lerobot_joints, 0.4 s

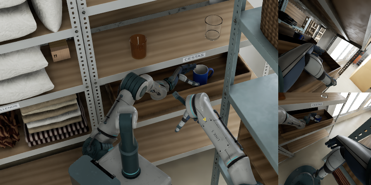R joints 154 47 79 115 102 97 -134, 337 -19 902, -28 32 -91, 96 7 -27, 93, tips 15 -10 122, 21 103 119, 4 105 123, -13 105 119, -28 102 98. L joints 131 2 -13 94 -38 60 80, 738 238 707, 71 -67 -23, -70 -69 -15, 93, tips 15 10 122, 22 -103 119, 4 -106 123, -12 -105 119, -29 -101 98. Torso joints 446. Camera -529 -665 2187, 48 50 -72, 68 -73 -5
{"right_j1.pos": 154.3, "right_j2.pos": 46.9, "right_j3.pos": 78.9, "right_j4.pos": 115.2, "right_j5.pos": 101.6, "right_j6.pos": 96.8, "right_j7.pos": -133.8, "right_grip.pos": 100, "right_thumb_x.pos": 14.8, "right_thumb_y.pos": -9.8, "right_thumb_z.pos": 122.0, "right_index_x.pos": 21.3, "right_index_y.pos": 103.4, "right_index_z.pos": 119.1, "right_middle_x.pos": 3.9, "right_middle_y.pos": 105.1, "right_middle_z.pos": 122.9, "right_ring_x.pos": -12.6, "right_ring_y.pos": 105.4, "right_ring_z.pos": 119.5, "right_little_x.pos": -28.4, "right_little_y.pos": 101.5, "right_little_z.pos": 98.4, "left_j1.pos": 130.9, "left_j2.pos": 1.5, "left_j3.pos": -12.7, "left_j4.pos": 93.7, "left_j5.pos": -38.0, "left_j6.pos": 60.4, "left_j7.pos": 80.0, "left_grip.pos": 100, "left_thumb_x.pos": 14.9, "left_thumb_y.pos": 10.0, "left_thumb_z.pos": 122.3, "left_index_x.pos": 21.6, "left_index_y.pos": -103.4, "left_index_z.pos": 119.1, "left_middle_x.pos": 3.7, "left_middle_y.pos": -105.6, "left_middle_z.pos": 123.0, "left_ring_x.pos": -12.2, "left_ring_y.pos": -105.4, "left_ring_z.pos": 119.3, "left_little_x.pos": -28.6, "left_little_y.pos": -101.5, "left_little_z.pos": 98.5, "t1.pos": 445.7}

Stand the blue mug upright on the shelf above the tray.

{"right_j1.pos": 154.4, "right_j2.pos": 46.9, "right_j3.pos": 78.9, "right_j4.pos": 115.2, "right_j5.pos": 101.6, "right_j6.pos": 96.9, "right_j7.pos": -133.8, "right_grip.pos": 100, "right_thumb_x.pos": 14.8, "right_thumb_y.pos": -9.7, "right_thumb_z.pos": 122.0, "right_index_x.pos": 21.3, "right_index_y.pos": 103.4, "right_index_z.pos": 119.1, "right_middle_x.pos": 3.9, "right_middle_y.pos": 105.1, "right_middle_z.pos": 122.9, "right_ring_x.pos": -12.6, "right_ring_y.pos": 105.3, "right_ring_z.pos": 119.5, "right_little_x.pos": -28.4, "right_little_y.pos": 101.5, "right_little_z.pos": 98.4, "left_j1.pos": 128.3, "left_j2.pos": -2.0, "left_j3.pos": -15.2, "left_j4.pos": 86.9, "left_j5.pos": -22.5, "left_j6.pos": 39.5, "left_j7.pos": 80.0, "left_grip.pos": 100, "left_thumb_x.pos": 15.0, "left_thumb_y.pos": 10.3, "left_thumb_z.pos": 121.7, "left_index_x.pos": 21.6, "left_index_y.pos": -103.3, "left_index_z.pos": 119.3, "left_middle_x.pos": 3.8, "left_middle_y.pos": -105.0, "left_middle_z.pos": 122.4, "left_ring_x.pos": -12.1, "left_ring_y.pos": -105.4, "left_ring_z.pos": 119.3, "left_little_x.pos": -28.4, "left_little_y.pos": -100.9, "left_little_z.pos": 98.9, "t1.pos": 445.8}
